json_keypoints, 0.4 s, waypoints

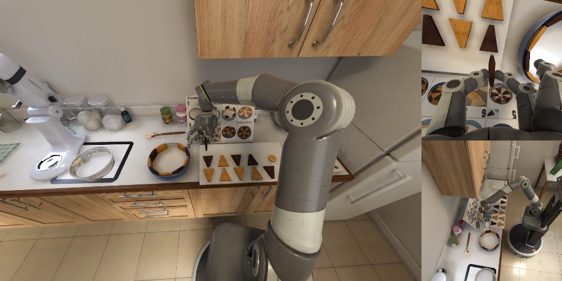R 534 295 127, -2 4 -100, -31 95 4, 8, tips 0 -17 175, 30 96 176, 0 14 177, -30 94 177. Base. Head 11 47. Camera 19 171 695, 67 13 -73, 18 -98 0
{"arm": {"points": [537.1, 291.0, 247.0, 538.8, 282.0, 126.5, 530.1, 308.9, 127.7], "thumb": [0.0, -17.2, 175.3], "index": [30.3, 95.8, 175.6], "middle": [0.0, 14.4, 177.5], "ring": [-30.3, 94.2, 176.6]}, "base": [0.0, 0.0, 0.000], "head": [0.186, 0.822]}

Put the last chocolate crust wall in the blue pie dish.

{"arm": {"points": [542.5, 397.3, 246.3, 546.4, 394.1, 126.0, 529.3, 404.4, 126.8], "thumb": [0.0, -10.8, 172.9], "index": [30.3, 95.4, 175.8], "middle": [0.0, 3.8, 173.6], "ring": [-30.3, 94.1, 176.7]}, "base": [0.0, 0.0, 0.001], "head": [0.184, 0.821]}
